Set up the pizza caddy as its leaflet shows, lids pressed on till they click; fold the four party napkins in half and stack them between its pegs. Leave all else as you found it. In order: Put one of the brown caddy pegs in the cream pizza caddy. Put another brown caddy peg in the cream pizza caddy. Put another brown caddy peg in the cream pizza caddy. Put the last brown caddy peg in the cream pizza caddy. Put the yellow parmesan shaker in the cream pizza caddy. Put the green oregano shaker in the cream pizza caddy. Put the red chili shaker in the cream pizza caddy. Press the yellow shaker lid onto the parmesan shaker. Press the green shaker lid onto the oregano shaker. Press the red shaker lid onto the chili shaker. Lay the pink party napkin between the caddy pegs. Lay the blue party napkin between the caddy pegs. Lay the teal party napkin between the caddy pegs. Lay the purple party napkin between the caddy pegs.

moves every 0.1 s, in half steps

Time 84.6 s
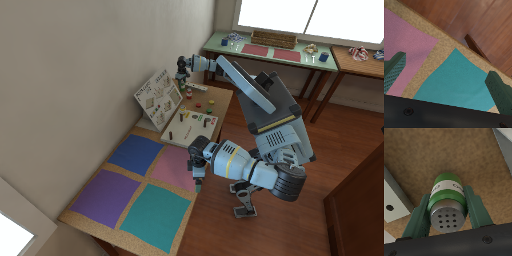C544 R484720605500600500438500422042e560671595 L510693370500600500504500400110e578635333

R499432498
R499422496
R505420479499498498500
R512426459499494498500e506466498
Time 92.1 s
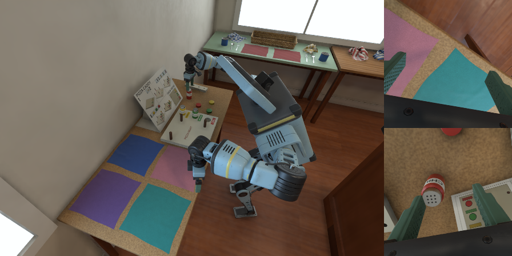C544 R500702572501600500459500409066e569667600 L510693370500600500504500400110e578634333

R490534564501510502500
R494554539
R496562518
R499562506
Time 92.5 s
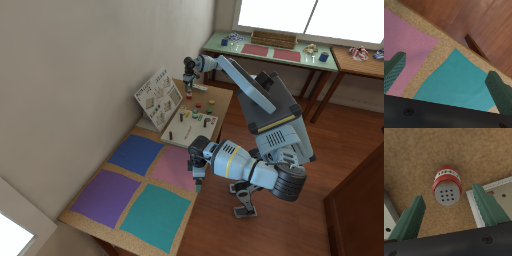C544 R499712582500600500455500411066e572671601 L510693370500600500504500400110e578634333

R500558500
R500552500e505506504
R502538499e504500502
R502522499
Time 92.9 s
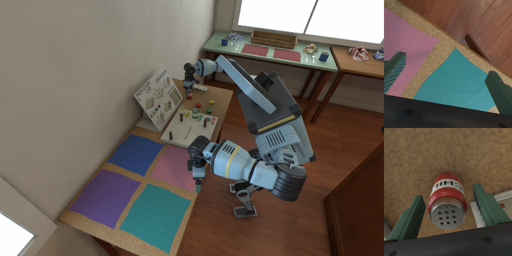C544 R499724582500600500455500411066e573672602 L510693370500600500504500400110e578634333

R500510500
hold
hold
R500500500500502500460
R500500500500502500460
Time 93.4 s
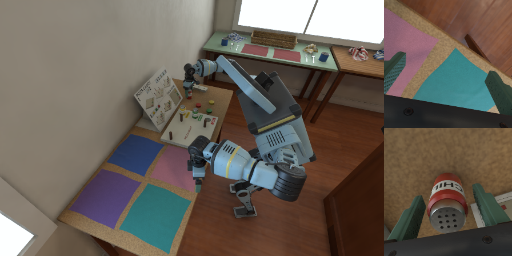C544 R499724582500600500455500411066e573673602 L510693370500600500504500400110e578634333

R500500500500500500460
R500500500500500500460
R500500500500500500490
R500500500500500500490
R500500500500500500490
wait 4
R500490500
